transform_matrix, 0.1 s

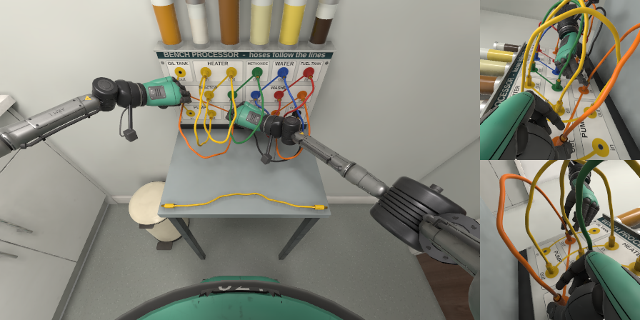R 638 23 87, 65 39 -65, 8 82 57, 10, tips 15 29 124, 15 65 125, 6 44 75, -10 40 66, -21 39 59. L 636 185 169, 70 -16 -70, -4 97 -25, 10, tips 15 -29 124, 15 -64 125, 7 -44 75, -10 -40 66, -22 -39 59. Base. Head 0 50. Camera 103 0 578, 59 0 -80, 0 -100 0
right matrix: -0.755 0.076 0.651 0.638 0.423 0.816 0.395 0.023 -0.501 0.573 -0.648 0.087; gripper: 0.010; thumb: 0.015 0.029 0.124; index: 0.015 0.065 0.125; middle: 0.006 0.044 0.075; ring: -0.010 0.040 0.066; little: -0.021 0.039 0.059
left matrix: -0.713 -0.036 0.700 0.636 -0.203 0.967 -0.157 0.185 -0.671 -0.254 -0.697 0.169; gripper: 0.010; thumb: 0.015 -0.029 0.124; index: 0.015 -0.064 0.125; middle: 0.007 -0.044 0.075; ring: -0.010 -0.040 0.066; little: -0.022 -0.039 0.059
base: 0.000 0.000 0.000
head: 0.002 0.873

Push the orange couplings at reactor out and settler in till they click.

right matrix: -0.755 0.076 0.651 0.637 0.423 0.816 0.395 0.023 -0.501 0.574 -0.648 0.087; gripper: 0.005; thumb: 0.015 0.033 0.124; index: 0.016 0.061 0.125; middle: 0.006 0.044 0.074
left matrix: -0.713 -0.036 0.700 0.637 -0.202 0.967 -0.157 0.186 -0.671 -0.253 -0.697 0.168; gripper: 0.004; thumb: 0.015 -0.033 0.124; index: 0.015 -0.059 0.125
